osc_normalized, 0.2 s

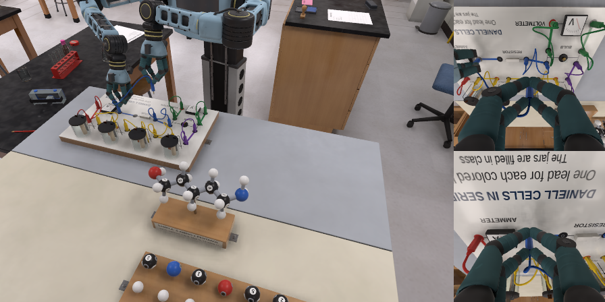R 458 -164 916, 29 8 -95, -20 98 2, 0, tips 19 -4 131, 19 6 131, -19 8 132, -19 -7 131. L 415 -1 1047, 30 6 -95, -20 98 0, 0, tips 19 5 130, 19 -5 130, -19 -8 131, -19 9 130. Base. Camera 1094 657 1585, -63 -33 -70, -48 88 2

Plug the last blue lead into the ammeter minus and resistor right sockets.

[-0.002, -0.005, -0.006, 0.000, 0.000, 0.000, 1.00, 0.000, 0.000, 0.000, 0.000, 0.000, 0.000, 0.000, -0.006, -0.002, 0.000, 0.006, -0.005, 0.000, 0.000, 0.000, 0.000, 0.000, 0.000, 1.00, 0.000, 0.000, 0.000, 0.000, 0.000, 0.000, 0.000, 0.000, 0.000, 0.000, 0.000, 0.000, 0.000, 0.000, 0.000]
